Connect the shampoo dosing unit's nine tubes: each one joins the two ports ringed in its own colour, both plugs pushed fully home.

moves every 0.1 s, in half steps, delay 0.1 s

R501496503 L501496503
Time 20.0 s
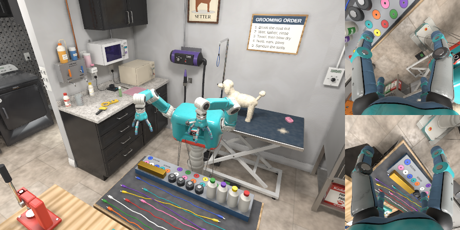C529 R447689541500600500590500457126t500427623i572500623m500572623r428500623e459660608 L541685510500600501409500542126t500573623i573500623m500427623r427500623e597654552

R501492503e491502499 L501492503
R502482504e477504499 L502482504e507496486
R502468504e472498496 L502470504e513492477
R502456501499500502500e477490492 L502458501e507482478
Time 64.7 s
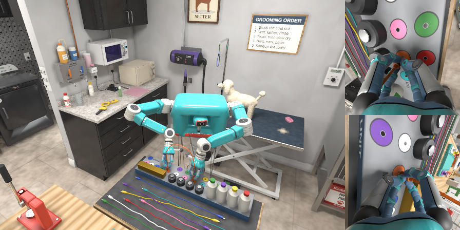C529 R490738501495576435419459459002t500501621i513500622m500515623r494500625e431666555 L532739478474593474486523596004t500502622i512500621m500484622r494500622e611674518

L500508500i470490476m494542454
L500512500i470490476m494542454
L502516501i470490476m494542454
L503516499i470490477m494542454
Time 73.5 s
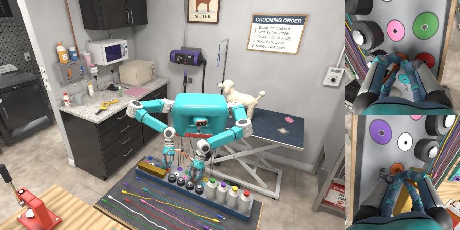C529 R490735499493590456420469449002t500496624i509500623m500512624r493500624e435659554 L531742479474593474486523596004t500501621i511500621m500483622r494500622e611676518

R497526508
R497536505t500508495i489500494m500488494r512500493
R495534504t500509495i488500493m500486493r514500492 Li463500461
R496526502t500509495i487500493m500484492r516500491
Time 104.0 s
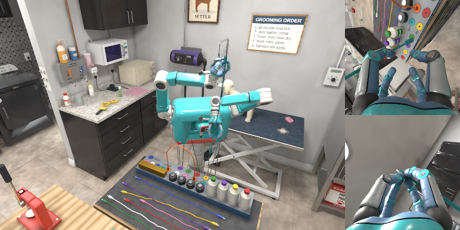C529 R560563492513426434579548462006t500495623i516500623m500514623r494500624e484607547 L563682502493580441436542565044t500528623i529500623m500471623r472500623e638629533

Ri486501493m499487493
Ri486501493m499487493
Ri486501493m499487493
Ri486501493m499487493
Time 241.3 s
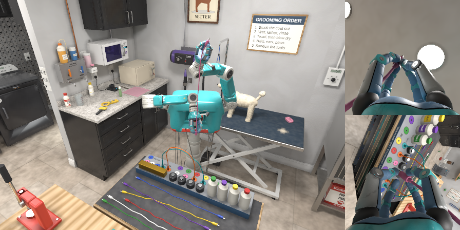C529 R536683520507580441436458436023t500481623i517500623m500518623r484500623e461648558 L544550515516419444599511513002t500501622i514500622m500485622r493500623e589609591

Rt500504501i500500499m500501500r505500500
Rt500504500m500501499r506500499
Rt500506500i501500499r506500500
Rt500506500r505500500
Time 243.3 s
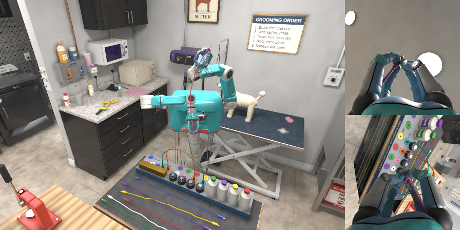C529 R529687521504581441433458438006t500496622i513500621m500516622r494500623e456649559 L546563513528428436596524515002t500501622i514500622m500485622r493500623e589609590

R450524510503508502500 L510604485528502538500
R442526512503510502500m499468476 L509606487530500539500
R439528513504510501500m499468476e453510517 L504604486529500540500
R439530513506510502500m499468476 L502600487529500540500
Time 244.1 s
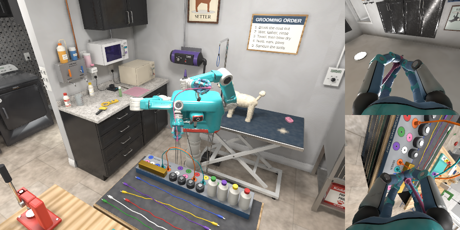C529 R503701525494585448426461445006t500496622i513500621m500516622r494500623e435656567 L548611506553488416568564534002t500501622i514500622m500485622r493500623e586615580

R439530513507510500500i470501478m499468476 L489594491530500539500
R439530513507510500500i470501478m499467476 L489594491527502539500
R440528511507510500500i470501478m499467476 L488594490527502539500
R440528511507510500500i470501478m499467476e458510539 L484594492530500539500e502522472
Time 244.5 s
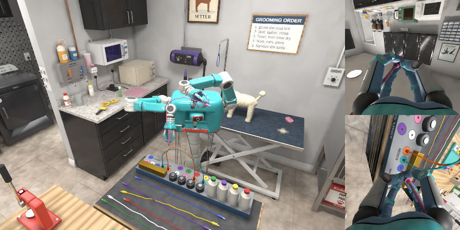C529 R489708528491588453421464449006t500496622i513500621m500516622r494500623e425660573 L545634504551522417548573549002t500501622i514500622m500485622r493500623e587620572

R437530511506510499500i470501478m499467475 L481596492530500539500e504522472
R437530511506508499500i470501478m499467475 L478598493529502540500
R438530510507508497500i470501478m499467475 L479598491529502540500
R442530508507508497500i470501478m499467475 L479600491530500539500
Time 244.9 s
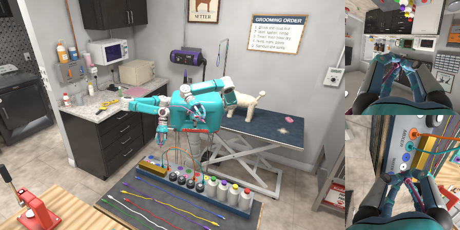C529 R475715530489590458418468453006t500496622i513500621m500516622r494500623e416663583 L541657502539554426526571565002t500501622i514500622m500485622r493500623e589625564

R443530506507510497500i470502478m499467475 L477602492528500538500
R447530501507508497500i470502478m498467475 L476604493527502539500
R450528496506506499500i470502478m498467475 L477606495527502539500
R456528490504506498500i470502478m498467475 L478608493526502536500
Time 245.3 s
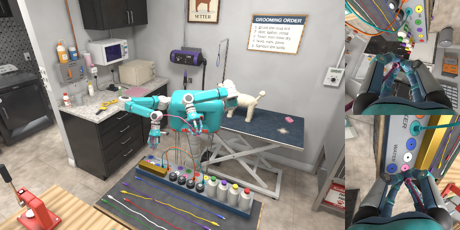C529 R463723530489592463414472457006t500496622i513500621m500516622r494500623e410666591 L535681501519578440506560580002t500501622i514500622m500485622r493500623e594635554

R461528486504506498500i470502478m498467475 L476608489526502534500
R471524483503506499500i470502478m498467475 L474608488524500533500
R480520480i470502478m498467475 L476604486522500531500t500480484i471500480m500530478r531500474
R487516480501502498500i470502478m498467475 L476600482521502530500t500484489i477500486m500525485r525500481
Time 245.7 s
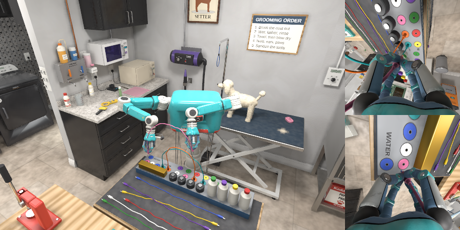C529 R456729526488593465412474459006t500496622i513500621m500516622r494500623e409669592 L529706499498590456493544590002t500501622i514500622m500485622r493500623e599650544

R489512483501502498500i470502478m498467475 L475596479518502527500
R492510487i470502478m498467475 L477584477515502522500t500484488
R495506489i471502478m498467475 L479566474511500517500i477500485m500525484
R499502494i471502478m498467474 L482552473508500513500
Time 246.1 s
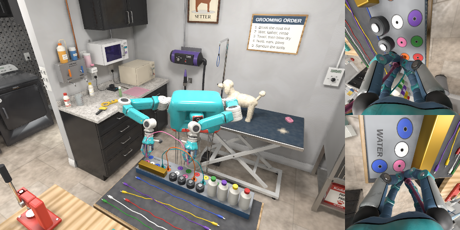C529 R454732523488593466412475460006t500496622i513500621m500516622r494500623e409671591 L523725493482593467487531594003t500501622i515500622m500485622r493500623e599665539

Ri471502478m498467474 L484540477506502509500
Ri471502479m498467475 L488528482504500505500
Ri471502479m498467475 L492518487502500504500
Ri471502479m498467475 L494506494
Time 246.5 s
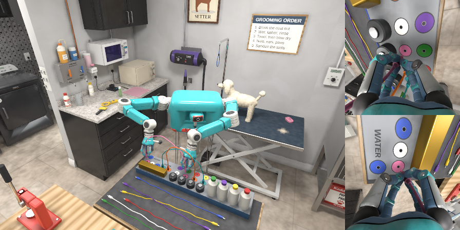C529 R454732522488593466412475460006t500496622i513500621m500516622r494500623e409671591 L520733489477593471486526595003t500501622i515500622m500485622r493500623e595672539

Ri471502478m498467474
Ri471503478m498467474 L502496501
Ri471503478m498467474
Ri471503479m498467475
Ri471503479m497467475
R502502501503500499500i471503479m497467474 L501502503502500501500
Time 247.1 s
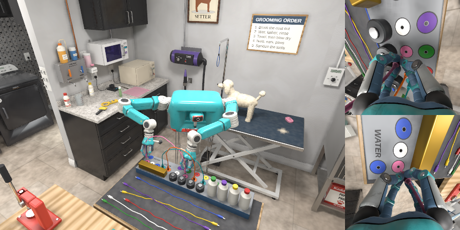C529 R455732522488593466412475460006t500496622i513500621m500516622r494500623e409671591 L520733488477593471486527595003t500501622i515500622m500485622r493500623e595673539

R503514502507500500500i471503479m497467474 L499512504507500504500
R503520502i471503479m497467474 L499516504509500504500
R502518501504500501500i471503479m497467474e508502488 L501516503
R499512502i471503479m497467474 L499510502502500501500
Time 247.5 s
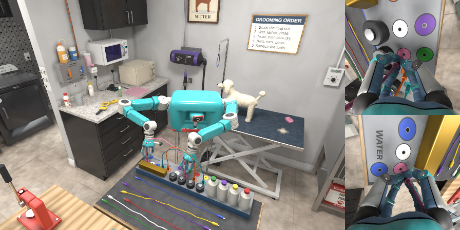C529 R455736522488595470412476459006t500496622i513500621m500516622r494500623e410672589 L520736489475594475485522597003t500501622i515500622m500485622r493500623e595676539

R499506502i471503479m497467474 L502506501
R497504501i471503479m497467474 L503504499
R497502501i471503479m497467474 L501504498
R499502502i471503479m497467474 L500504500
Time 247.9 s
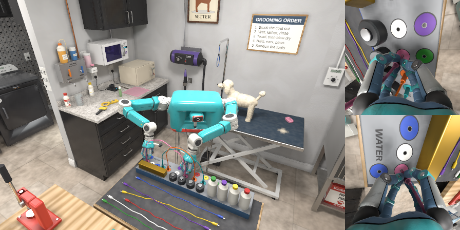C529 R455738522488595470412476459006t500496622i513500621m500516622r494500623e411672588 L520738488475594476485521597003t500501622i515500622m500485622r493500623e595677539

R501504503i471503479m497467474 L501502503
R501504503i471503479m497467474 L501502503
Ri471503479m497467474
Ri471503479m497467474 Lt500483487i475500484m500527482r527500479
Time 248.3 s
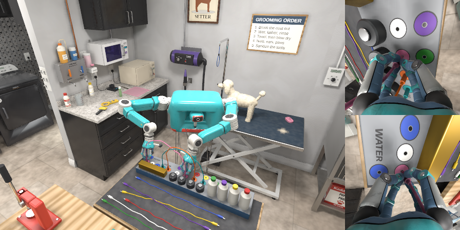C529 R455738522488595470412476459006t500496622i513500621m500516622r495500623e410673588 L520739488475594475485522597003t500501622i515500622m500485622r493500623e595677538

Ri471503479m497467474 Lt500480485i472500481m500530479r530500475
Ri471504479m497467474 Lt500478482i470500477m500532475r532500471
R499504502i471504479m497467474 Lt500478481i469500476m500533474r533500470
R499510502i471504479m497467474
R499512502i471504479m497467474
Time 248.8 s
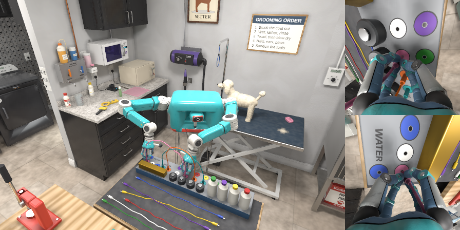C529 R455738522488595470412476459006t500496621i513500621m500516622r495500623e410673588 L520739488475594475485522597002t500500621i514500622m500485622r493500623e595678538

R499514502i471504479m497467474
R499512502i471504479m496467474
Rt500521483i471504479m496467474
Ri471504479m496467474 Lt500480485i472500480m500531478r531500474
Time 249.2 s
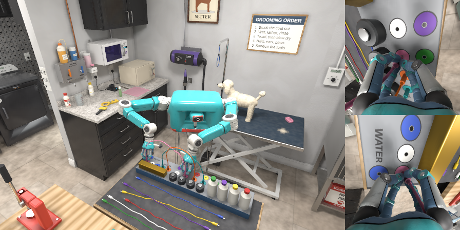C529 R455739522488594469412476459006t500496621i513500621m500515621r495500623e410673588 L520739489475594475485522597002t500500621i514500622m500485622r493500623e595678539

Ri471504479m496467474 Lt500479484i471500479m500532476r532500472
Ri471504479m496467474 Lt500478482i469500477m500533474r533500470
R499506502i471504479m496467474 L499502502
R499504502i471504479m496467474 L499508502
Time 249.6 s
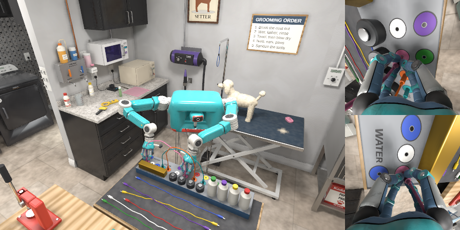C529 R455739522488594469412476459006t500496621i513500621m500515621r495500623e410673588 L520739489475594475485522597002t500500621i514500622m500485622r493500623e595678538

Ri471504479m496467474 L499510502
R499506502i471504480m496467474 L499512502
Ri471504480m496467474 L499510502
R499502502i471504480m496467474 L499502502
